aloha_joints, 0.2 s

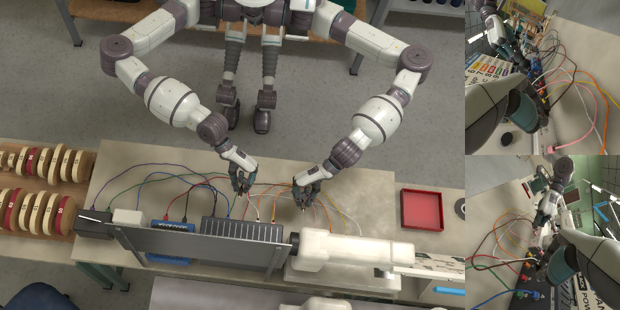R joints 143 34 -99 97 85 -38 -20, 862 45 188, 57 -1 -82, 14 99 9, 1, tips 20 43 154, 24 73 156, 8 56 79. L joints 142 61 -106 99 110 -35 -61, 859 274 114, 57 3 -82, -17 98 -9, 2, tips 20 -42 153, 24 -73 155, 9 -56 79. Torso joints 273. Base. Camera 1466 73 1757, -42 -4 -91, -13 99 1
[2.474, 1.073, -1.843, 1.724, 1.915, -0.612, -1.072, 0.01, 0.020, -0.042, 0.153, 0.024, -0.073, 0.155, 0.009, -0.056, 0.079, 2.504, 0.586, -1.736, 1.699, 1.479, -0.664, -0.358, 0.01, 0.020, 0.043, 0.154, 0.024, 0.073, 0.156, 0.008, 0.056, 0.079, 0.273, 0.000, 0.000, 0.000]

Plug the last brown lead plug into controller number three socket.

[2.383, 1.011, -1.755, 1.580, 2.072, -0.669, -1.313, 0.00, 0.022, -0.056, 0.149, 0.026, -0.057, 0.150, 0.009, -0.056, 0.079, 2.450, 0.527, -1.704, 1.558, 1.643, -0.643, -0.607, 0.00, 0.023, 0.060, 0.149, 0.027, 0.055, 0.150, 0.008, 0.056, 0.079, 0.274, 0.000, 0.000, 0.000]
